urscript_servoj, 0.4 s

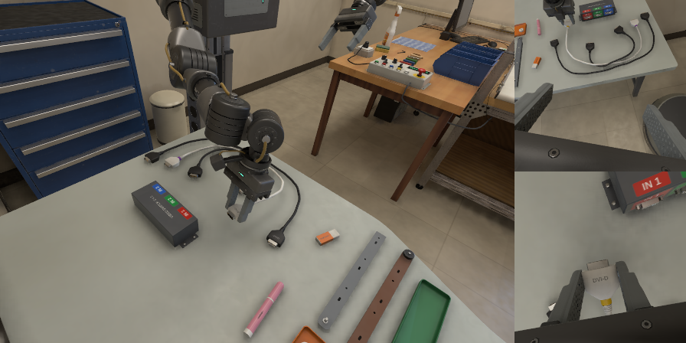R joints 57 23 -5 36 -61 -91 -40, 657 -487 71, -1 -31 -95, -100 8 -1, 39. L joints 90 31 -75 105 -58 14 -120, 521 13 332, 1 -73 -68, -93 25 -28, 110. Torso joints 733. Camera 959 -767 557, -50 56 -66, 69 72 9
servoj([1.0004, 0.3985, -0.0862, 0.6321, -1.0694, -1.5902, -0.7056]) # right
rq_move(165) # right
servoj([1.5695, 0.5339, -1.3057, 1.8316, -1.0113, 0.2403, -2.0996]) # left
rq_move(0) # left
set_torso([0.733])

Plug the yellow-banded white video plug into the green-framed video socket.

servoj([0.7522, 0.2531, 0.4609, 1.1197, -1.2289, -2.0105, -0.9112]) # right
rq_move(255) # right
servoj([1.5704, 0.5343, -1.3048, 1.8342, -1.0117, 0.2393, -2.0975]) # left
